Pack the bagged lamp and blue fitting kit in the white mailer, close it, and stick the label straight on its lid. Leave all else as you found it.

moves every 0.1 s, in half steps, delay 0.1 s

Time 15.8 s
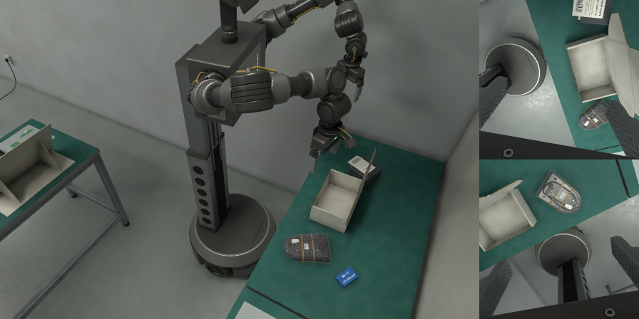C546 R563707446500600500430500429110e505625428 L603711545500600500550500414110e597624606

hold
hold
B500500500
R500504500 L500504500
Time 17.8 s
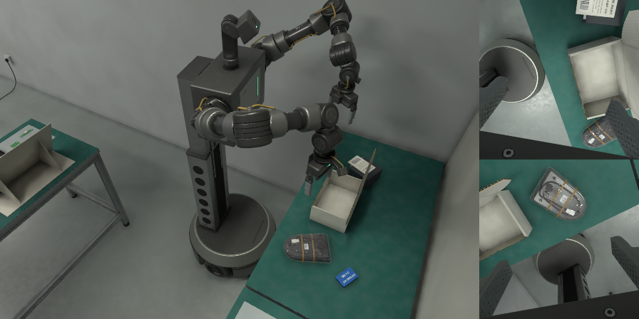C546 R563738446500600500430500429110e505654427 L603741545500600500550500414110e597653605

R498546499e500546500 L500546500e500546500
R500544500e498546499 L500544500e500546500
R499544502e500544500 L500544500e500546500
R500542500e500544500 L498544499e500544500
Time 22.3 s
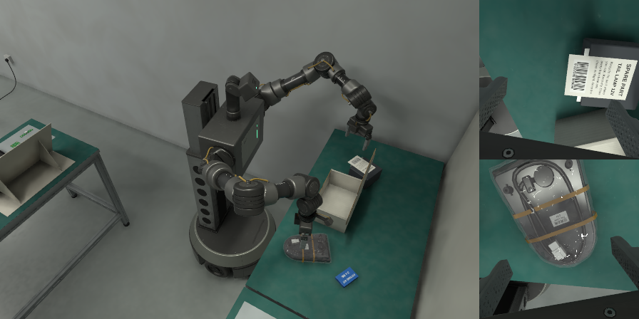C546 R557812442500600500485500401110e502723422 L637797563500600500550500414110e598717612

R493512495500482500500
hold
hold
hold
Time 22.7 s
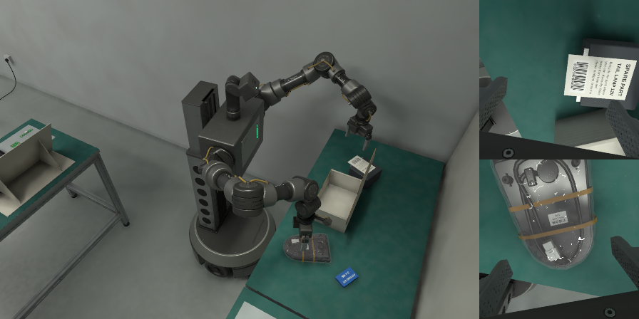C546 R556814441500600500496500400110e501723422 L637797563500600500550500414110e598717612

hold
hold
R502500501 L500502500
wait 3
R487506501
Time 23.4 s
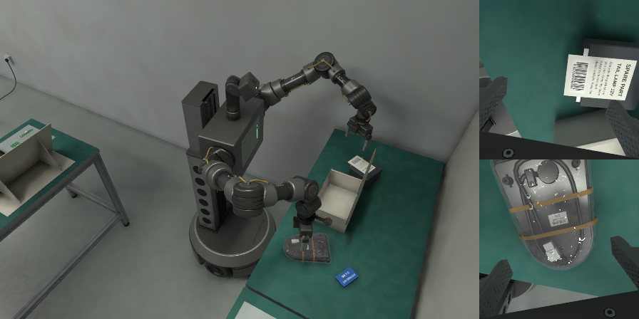C546 R556814441500600500495500400110e501723422 L637797563500600500550500414110e598717612

R469512502
R443524502
R429534503 L500498500
R436552502e465546464
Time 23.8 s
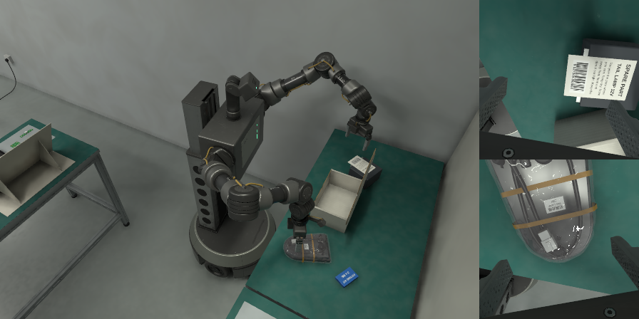C546 R549817441500600500495500400110e497725419 L637797563500600500550500414110e598717612

R458566502e487558469
R485574500e509556478
R504570500
R522548500e531536498
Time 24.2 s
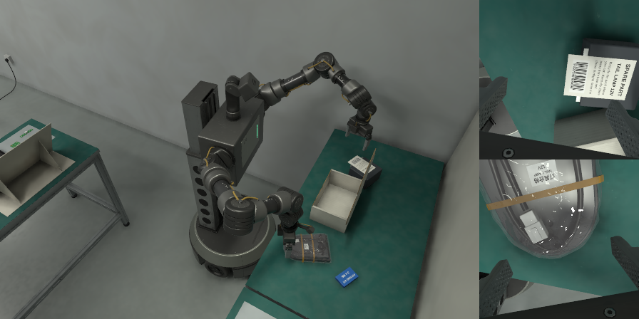C546 R542830442500600500495500400110e494735413 L637797563500600500550500414110e598717612

R530524500e527532498
R532508500
R526502500
R517500501
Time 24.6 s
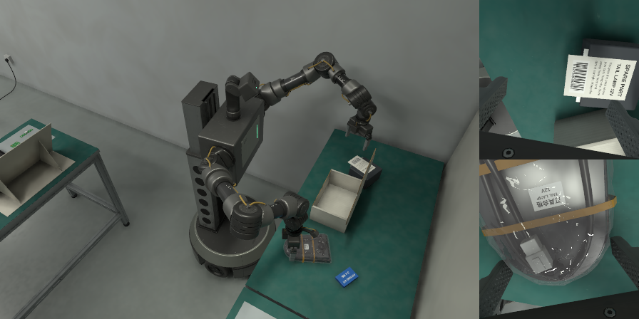C546 R547835441499600500495500400110e499741413 L637797563500600500550500414110e598717612

R509500499
hold
R500500500500500500493
hold
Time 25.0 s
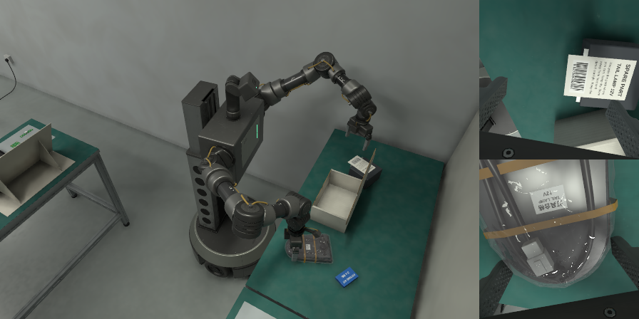C546 R549835441500600500495500400110e501741413 L637797563500600500550500414110e598717612

hold
hold
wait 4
R500486500
R498470499
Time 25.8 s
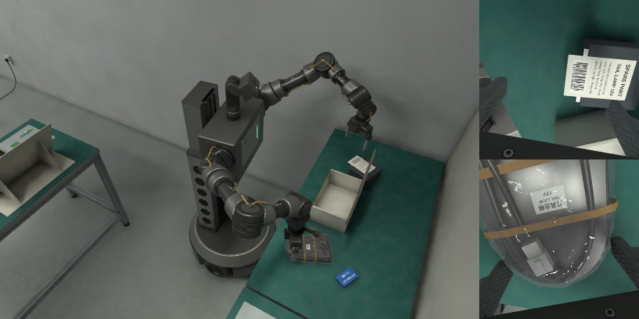C546 R549835441500600500495500400110e501741413 L637797563500600500550500414110e598717612

R496448500500500504500
R487434501500500511500
R481424503501500518500
R477426503501500524500e512438533
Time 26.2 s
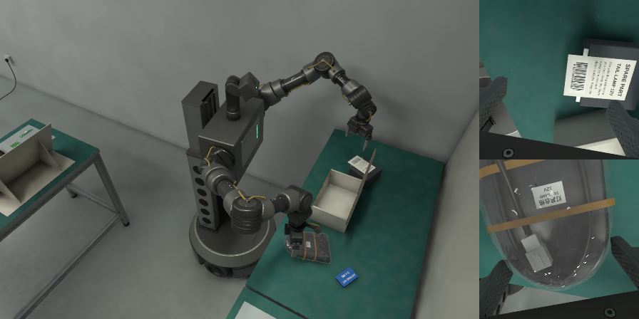C546 R547825441495600500495500400109e500736415 L637797563500600500550500414110e598717612

R476430501500500526500e517430544
R478436502501500524500e515430547
R480444501501500520500e512440544
R485452500500500515500e511452537
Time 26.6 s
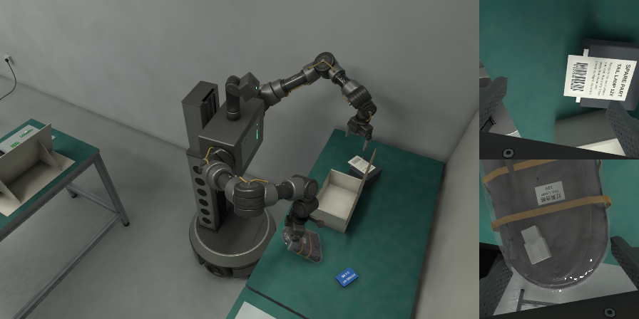C546 R543812442478598501496500400109e502724422 L637797563500600500550500414110e598717612

R487464501499500513500e510466528
R489470500500500511500e509472525
R491476501501500509500e507474525
R493480501500500506500e506476522
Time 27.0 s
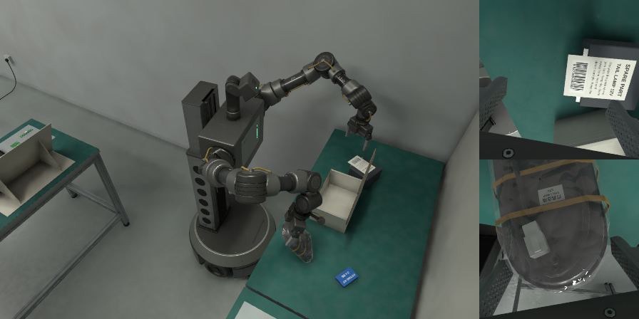C546 R540805442470595502495501400109e504716428 L637797563500600500550500414110e598717612

R496482500498500506500e506482518
R496482500498500504500e504488512
R496484498e501490509
R498486499499500502500
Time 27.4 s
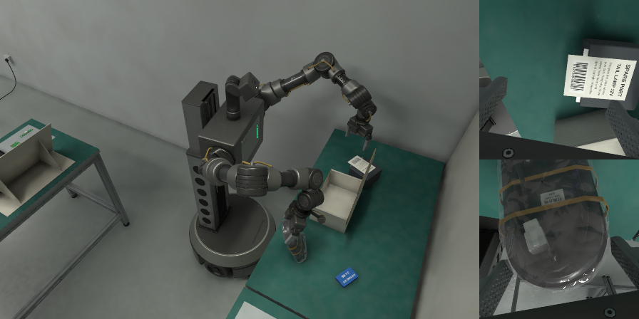C546 R539802442467594501495500400109e505712431 L637797563500600500550500414110e598717612

R498486499
R499486502
R499486502
R499484502
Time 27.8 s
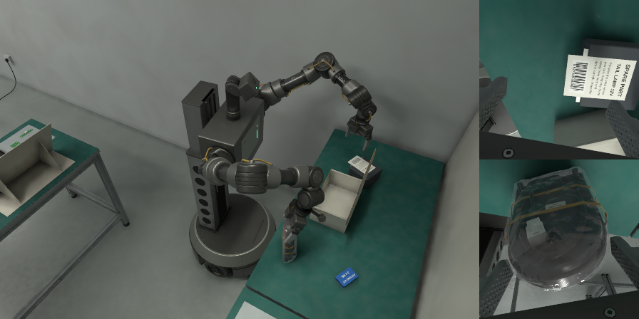C546 R539799442466594501495499400109e504711433 L637797563500600500550500414110e598717612

R500478500
R500470500501500498500e491476518
R500460500500500494500e474462522
R502450505499498487500e460460518
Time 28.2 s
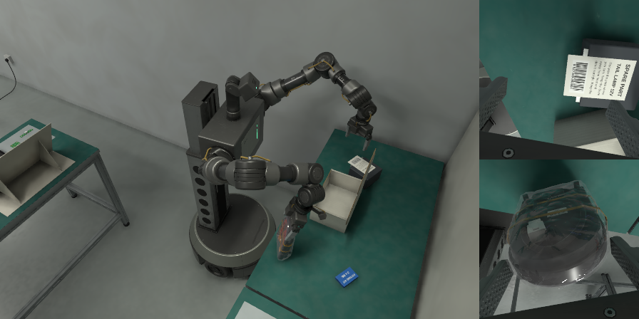C546 R539795442467594502495500400109e503708434 L637797563500600500550500414110e598717612

R517448516501490483500e468466519
R535454530502480486500
R557464545503470488500
R572470556504464491500
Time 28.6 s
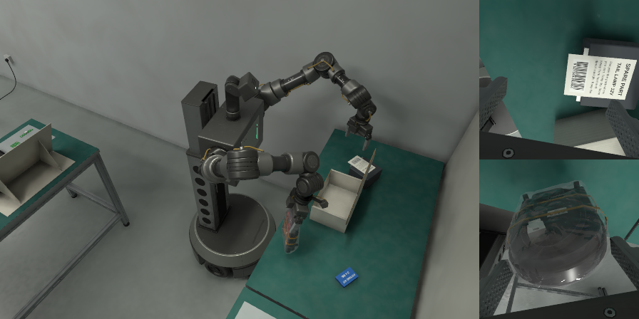C546 R542787444475597500502501400109e498701439 L637797563500600500550500414110e598717612

R579476561503460493500
R578478563503460493500
R578478563504460491500
R576478562506460492500
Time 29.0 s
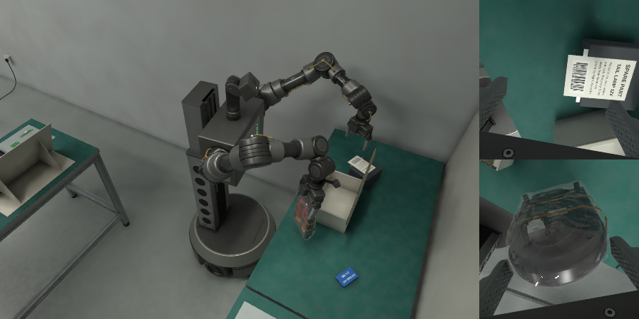C546 R557782456481598497528502404109e508698449 L637797563500600500550500414110e598717612

R578478563505460493500
R576478562503460493500
R578478563504460491500
R576476562504460491500
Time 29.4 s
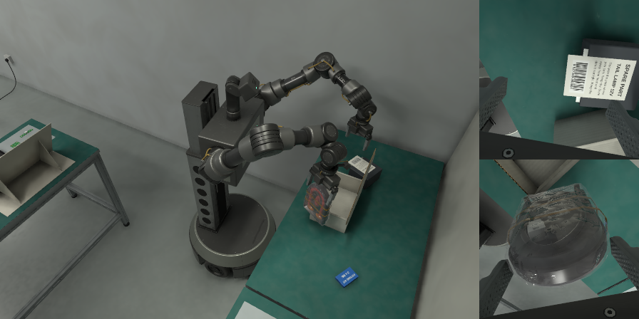C546 R574777470488599495556503417109e517697462 L637797563500600500550500414110e598717612

R579478561506460492500
R577478560503460493500
R574478561503462493500
R568478556503466493492
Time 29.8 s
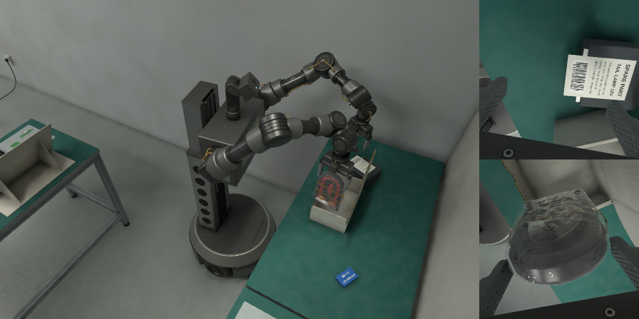C546 R590773482494600496577502436109e526698476 L637797563500600500550500414110e598717612

R551484543502474494500
R534490527502482496500
R517494511
R506496502501496498500
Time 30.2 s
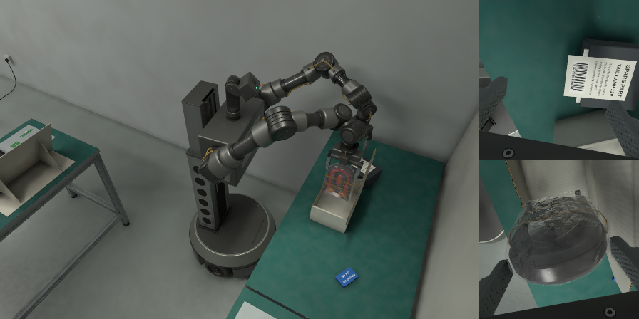C546 R599771489497600496586500449108e532701488 L637797564500600500550500414110e598717612

hold
hold
hold
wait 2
R508502512503502499500
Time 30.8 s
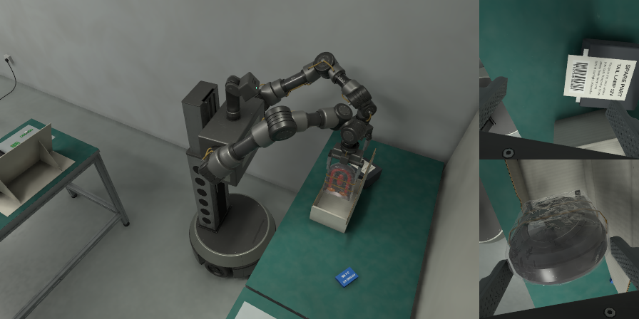C546 R600771489498600496587500450108e532701489 L637797563500600500550500414110e598717612

R520510525505502498500
R536526543509500495500
R548544557509498493500
R545568560511500494500
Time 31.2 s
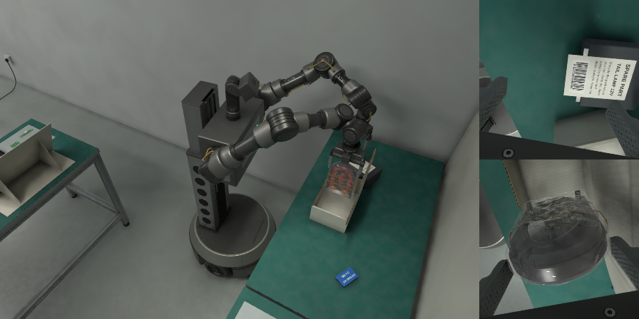C546 R602772493499600499586500450108e535704489 L637797563500600500550500414110e598717612

R535586556511500494500
R523590540511500494500
R513584525511500494500
R503566508
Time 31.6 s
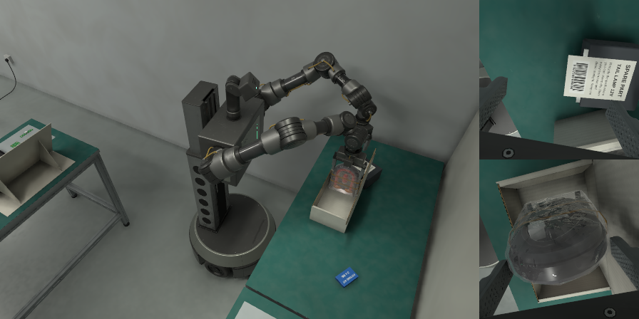C546 R611789504504600506587500450108e542713486 L637797563500600500550500414110e598717612

R493550495505500498500
R484532476500500500500
R475520457497500501500
R468512446497500503500
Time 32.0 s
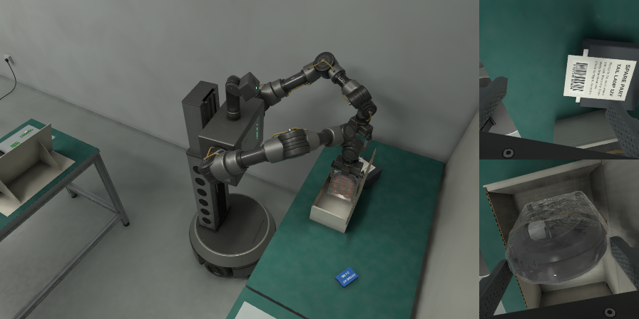C546 R611799505506599510587500450108e544719478 L637797563500600500550500414110e598717612

R467516443495500502500
R469520444494500504500
R470524447494500504500
R470530451492500503500
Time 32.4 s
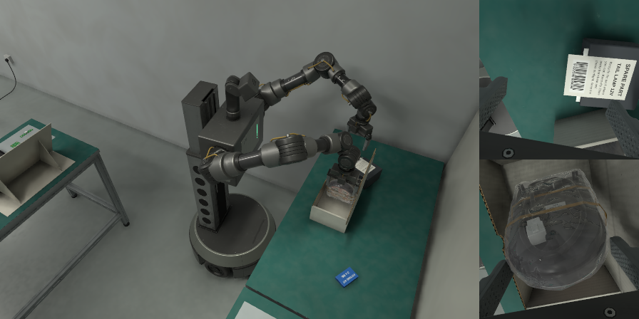C546 R604803493504600507587500450108e541717470 L637797563500600500550500414110e598717612

R473538456491500505500
R481550466491500505500e508526480
R488558478e516542476
R492564488497500503500e520548478
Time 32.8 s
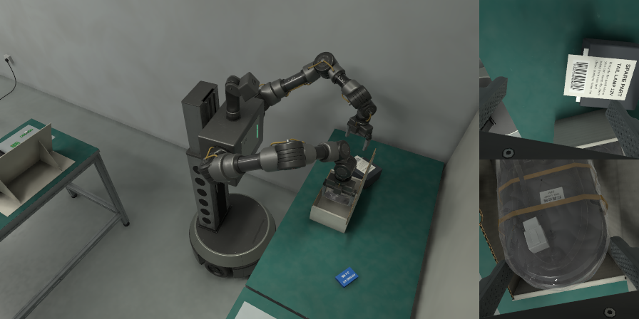C546 R599810484501600502587500450108e540720464 L637797563500600500550500414110e598717612

R496562494
R500560500
R500558504
R502552505
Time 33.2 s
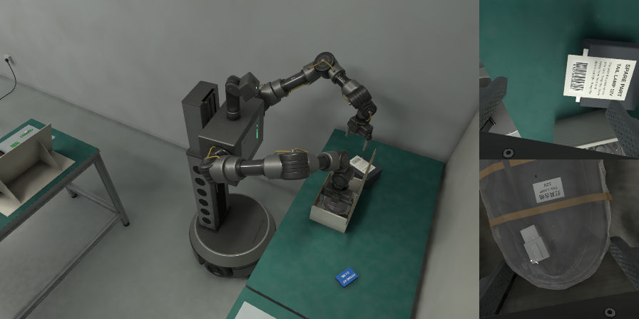C546 R598823483500600500587500450108e544728461 L637797563500600500550500414110e598717612

R501546503
R501536503
R499530502500500500510
R499518502
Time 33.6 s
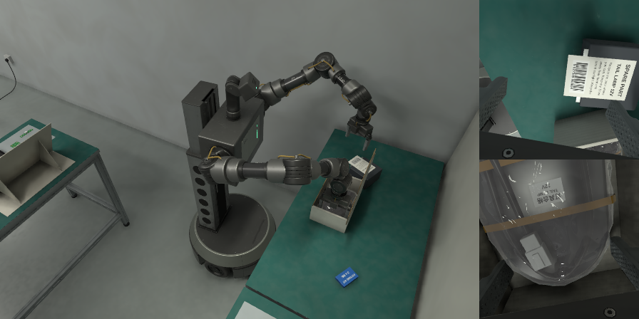C546 R599833483500600500587500450108e546735460 L637797563500600500550500414110e598717612

hold
hold
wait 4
R499498497
R495492491
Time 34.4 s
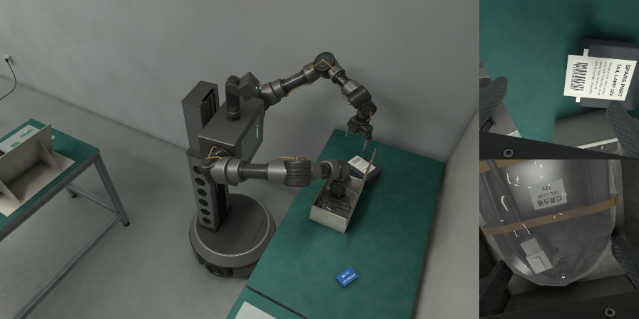C546 R599835484500600500587500450110e547736460 L637797563500600500550500414110e598717612

R491484485e490494483
R490460487e484484481
R492434492e480466490
R493404497e473444502
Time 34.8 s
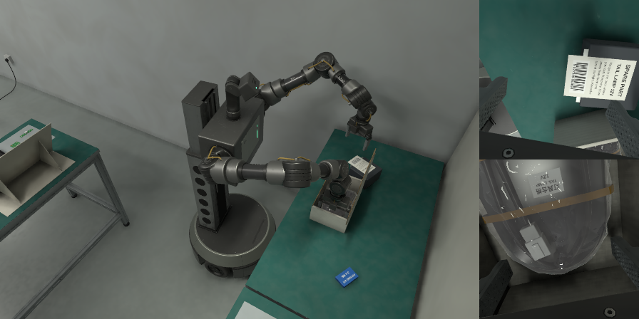C546 R598833482500600500587500450110e545735458 L637797563500600500550500414110e598717612

R492388499500500500493
R487392495500502500500
R481408483500504500500
R463436463501508498493
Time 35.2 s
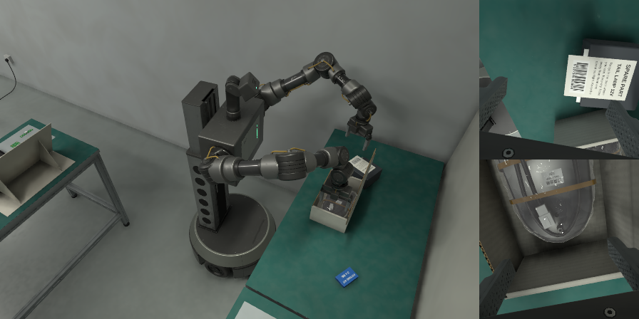C546 R596811481501600500586500450103e539723458 L637797564500600500550500414110e598717612

R448460442504512495500
R443486422507516494493
R450504406508520492500
R475522394508522492493
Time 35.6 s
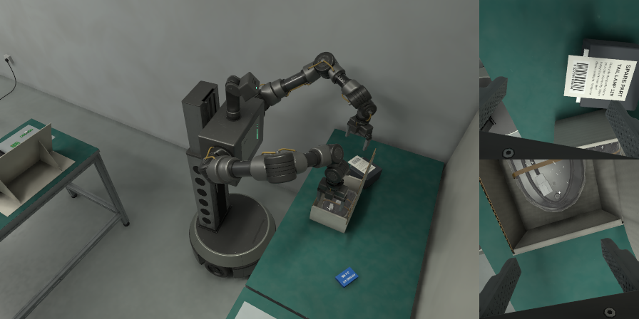C546 R587802471504600502582498443089e527717447 L637797564500600500550500414110e598717612

R500532390508522492500
R522540390508520492500
R532544392508520492500e494556456
R534546391508520492500e502558464
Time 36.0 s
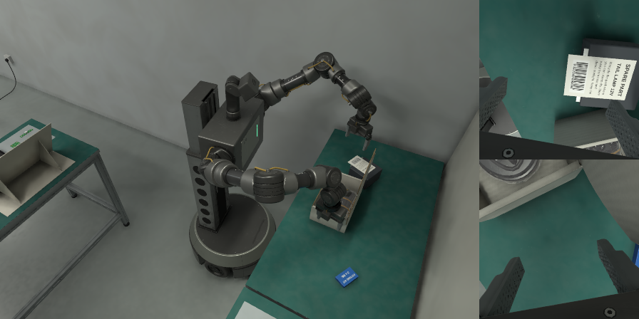C546 R585806452509599506574498433082e519724432 L637797563500600500550500414110e598717612

R534546391508520492500e505556472
R534544391508520492497e513558479
R534544393508520492500e519566484
R535542395508520492500
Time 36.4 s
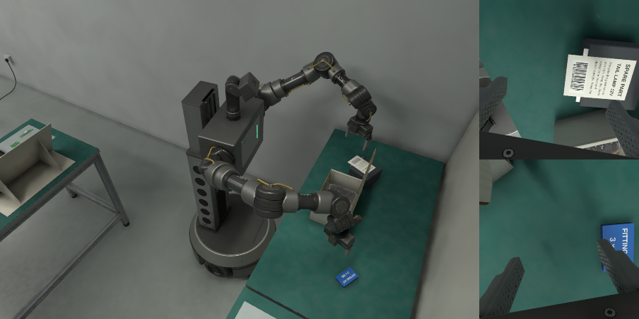C546 R592817428515598511563499423082e520735427 L637797563500600500550500414110e598717612

R531540405505518493500
R526530426502512494500
R517520453502508496500
R511508479
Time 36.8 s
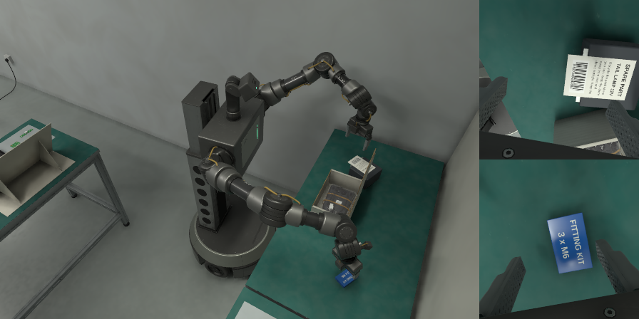C546 R598824409521597513554500416079e526746427 L637797563500600500550500414110e598717612

R503502493501502498500
hold
hold
R502498501
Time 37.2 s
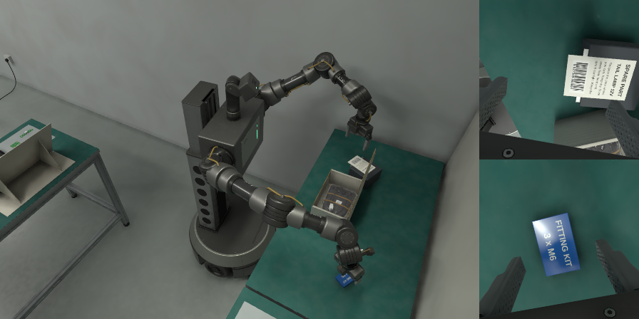C546 R599826406522597514552500415079e527748428 L637797563500600500550500414110e598717612

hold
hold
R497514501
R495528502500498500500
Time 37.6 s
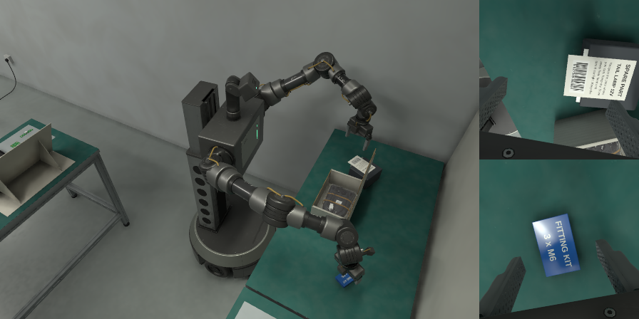C546 R599825406522597514552500415079e527748428 L637797563500600500550500414110e598717612

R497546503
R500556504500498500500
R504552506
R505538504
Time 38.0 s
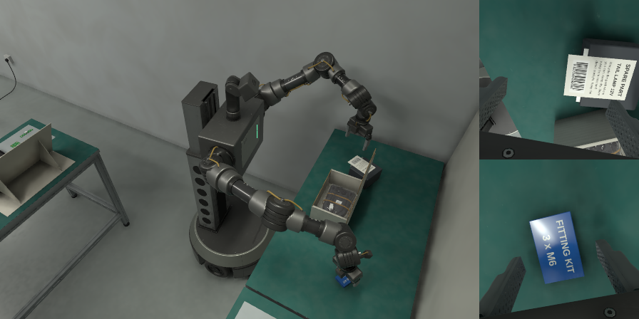C546 R599833407522597514553500415079e527753426 L637797563500600500550500414110e598717612

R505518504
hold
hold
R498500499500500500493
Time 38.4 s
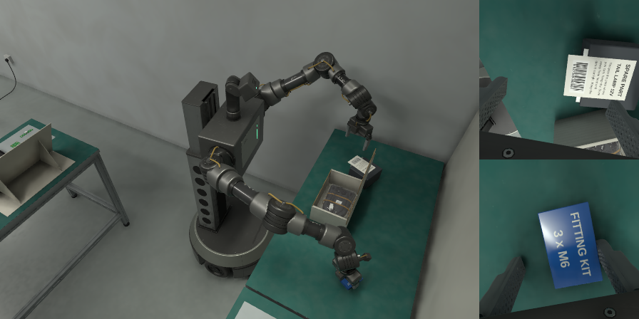C546 R600838408522597514553500415079e528756427 L637797563500600500550500414110e598717612

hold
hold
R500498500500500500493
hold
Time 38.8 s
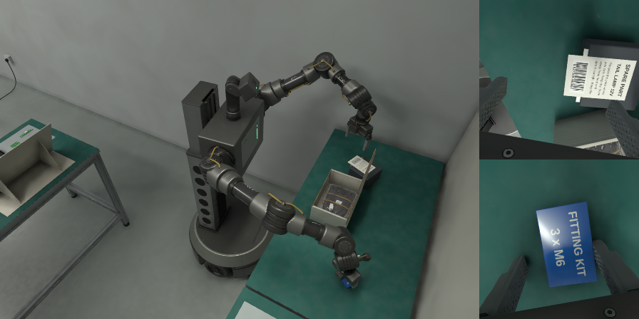C546 R599838407522597514553500415072e528756426 L637797563500600500550500414110e598717612

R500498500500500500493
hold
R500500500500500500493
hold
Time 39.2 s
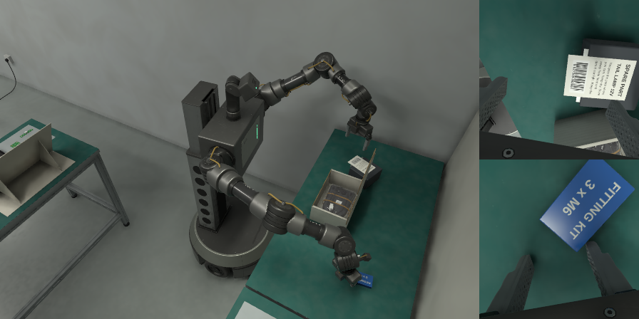C546 R599838407522597514553500415059e528756426 L637797563500600500550500414110e598717612

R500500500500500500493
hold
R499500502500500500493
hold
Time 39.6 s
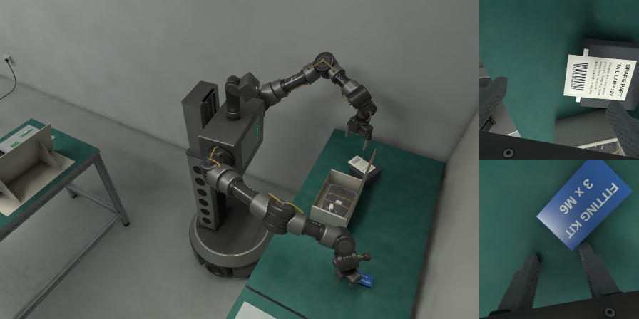C546 R599838407522597514553500415045e528756427 L637797563500600500550500414110e598717612

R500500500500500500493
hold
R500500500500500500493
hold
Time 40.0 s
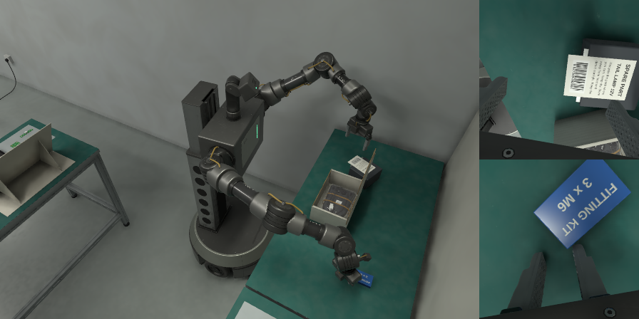C546 R599838407522597514553500415031e528756427 L637797563500600500550500414110e598717612

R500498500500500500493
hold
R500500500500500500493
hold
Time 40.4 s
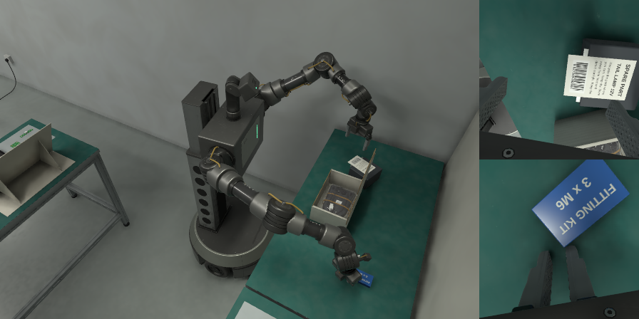C546 R600838407522597514553500415017e528756427 L637797563500600500550500414110e598717612

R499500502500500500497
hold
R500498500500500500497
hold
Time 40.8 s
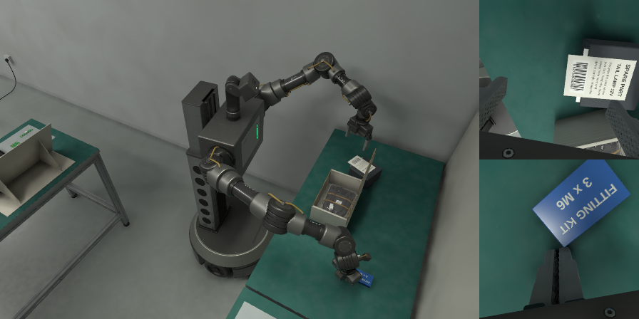C546 R599838408522597514553500415003e528756426 L637797563500600500550500414110e598717612

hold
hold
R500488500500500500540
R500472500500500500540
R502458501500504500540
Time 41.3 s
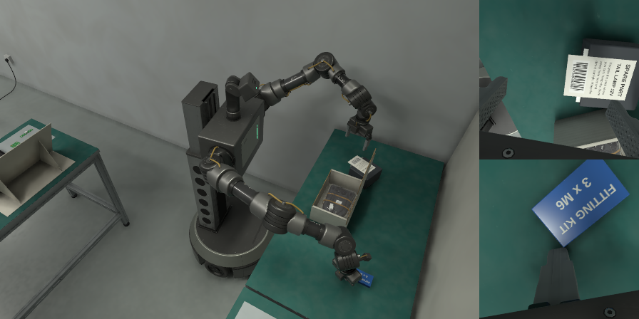C546 R600838407522597514553500415000e528756427 L637797563500600500550500414110e598717612

R502454501500508500540
R506462500500516500540
R511476500500524500540
R514488502500532500534
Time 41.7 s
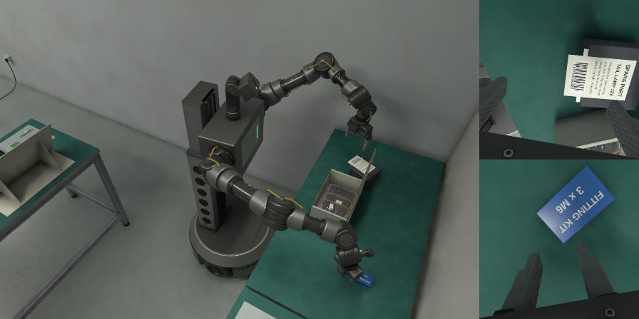C546 R600830407523597513548500412046e527751427 L637797563500600500550500414110e598717612

R517494501500538500500
R516496502500540500500
R516496502500540500500
R514494502500538500500
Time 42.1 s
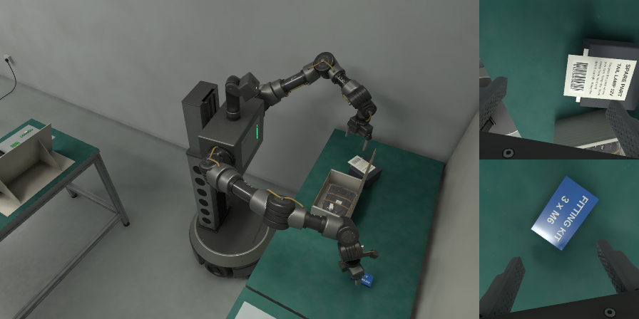C546 R603828408525597507526500403080e528751428 L637797563500600500550500414110e598717612

R515494500500538500500
R517496501500538500500
R517496501498538499500
R516496502498538499500
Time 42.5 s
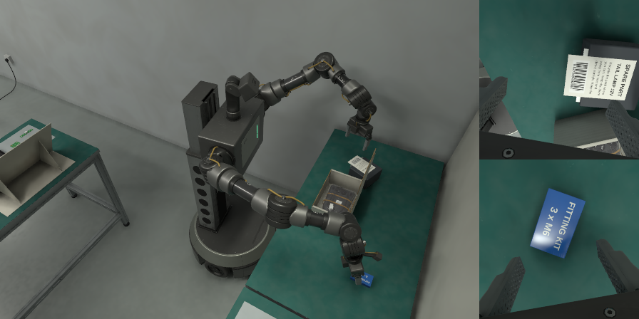C546 R606827408526597500499501400080e530752430 L637797563500600500550500414110e598717612

R514494502500540500500
R514494502500540500500
R515494500499538502500
R514496502499536502500
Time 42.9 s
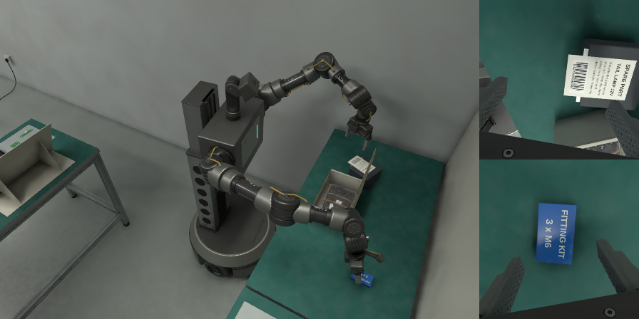C546 R609826408525597494476500403080e534752433 L637797563500600500550500414110e598717612

R513496501500534500500
R508498501500526500500
R506498500498516499500
hold
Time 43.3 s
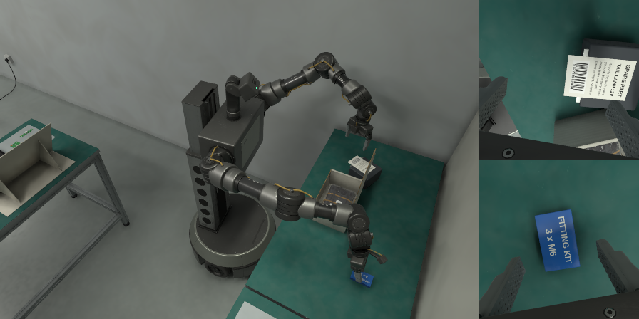C546 R612825408523597488452500412080e539754439 L637797563500600500550500414110e598717612

R502498501500502500500
hold
hold
hold
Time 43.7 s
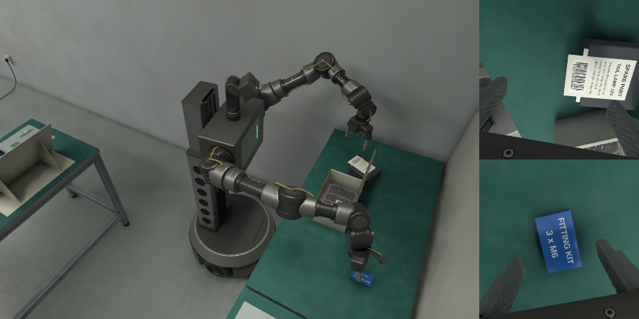C546 R612825408522597487449500414080e540754440 L637797563500600500550500414110e598717612

R500512500
R501528498
R503546497
R507554494
